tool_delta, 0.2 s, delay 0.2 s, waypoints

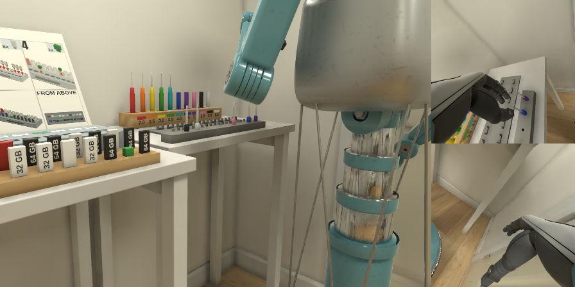R 533 392 1109, 0 100 1, -61 -1 79, 96, tips 15 -12 123, 21 106 124, 4 106 125. L 108 48 1082, 0 100 0, 9 0 -100, 22, tips 15 -28 125, 24 -65 126, 7 -65 126. Base. Camera 962, 0 19 98, 100 -2 0

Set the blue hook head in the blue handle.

R499499501501500501500t500500500i500500500 L503501502500500501499t500500499i500500500m500500500 B500501500
